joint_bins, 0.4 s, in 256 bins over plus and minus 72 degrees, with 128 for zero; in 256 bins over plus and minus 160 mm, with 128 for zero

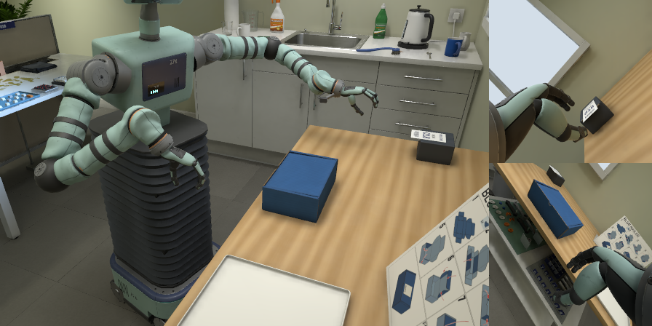R joints 23 47 -6 132 84 -104 48, 433 -221 113, 1 2 -100, 87 50 2, 48, tips 12 9 105, 18 70 106, 4 70 105. L joints 35 84 -40 94 4 -39 109, 619 504 155, 62 18 -77, -74 -21 -64, 43, tips 13 -12 104, 18 -67 105, 3 -67 106. Torso joints 208. Base. Camera 1120 -813 658, -56 68 -48, 77 63 -1

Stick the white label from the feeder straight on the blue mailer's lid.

127 129 129 130 128 128 128 152 128 128 128 128 128 128 128 128 128 127 130 129 130 128 127 129 135 128 128 128 128 128 128 128 128 128 128 196 163 128
